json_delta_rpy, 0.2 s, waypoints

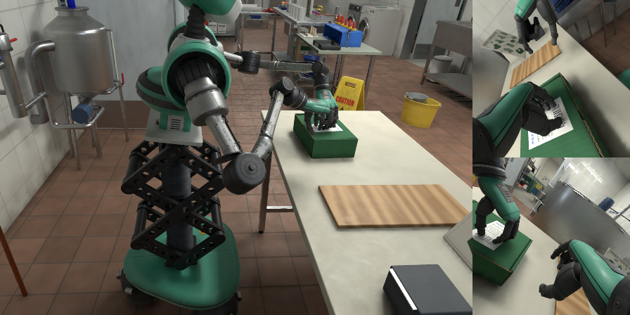R 482 -141 936, 35 0 -94, 94 -1 35, 39, tips 15 10 124, 15 85 125, 6 44 74, -10 41 66, -21 39 60. L 540 24 873, -1 0 -100, -6 100 0, 24, tips 20 -27 125, 21 -65 125, 4 -66 125, -12 -67 121, -27 -69 109. Base. Camera 27 -1144 1402, 14 86 -49, 99 -14 3

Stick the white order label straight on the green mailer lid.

{"right": {"position": {"x": 1.9, "y": 0.7, "z": -2.5}, "rotation": {"roll": 0.0, "pitch": 0.1, "yaw": 0.0}, "thumb": {"thumb_x": 0.1, "thumb_y": 0.8, "thumb_z": 0.0}, "index": {"index_x": 0.0, "index_y": 0.2, "index_z": 0.0}, "middle": {"middle_x": 0.0, "middle_y": 0.0, "middle_z": 0.1}, "ring": {"ring_x": 0.0, "ring_y": 0.2, "ring_z": -0.2}, "little": {"little_x": -0.6, "little_y": 0.1, "little_z": -0.4}}, "left": {"position": {"x": 38.2, "y": -1.6, "z": -10.3}, "rotation": {"roll": -0.1, "pitch": 0.3, "yaw": -0.3}, "grip": 0.26, "thumb": {"thumb_x": -3.7, "thumb_y": 0.2, "thumb_z": 0.4}, "index": {"index_x": 0.2, "index_y": -1.0, "index_z": 0.1}, "middle": {"middle_x": -0.1, "middle_y": -0.7, "middle_z": 0.4}, "ring": {"ring_x": -0.1, "ring_y": -0.8, "ring_z": 0.0}, "little": {"little_x": 0.0, "little_y": 0.2, "little_z": 0.0}}, "base": {"forward": 0.3, "left": -0.2, "turn_left": -0.1}}
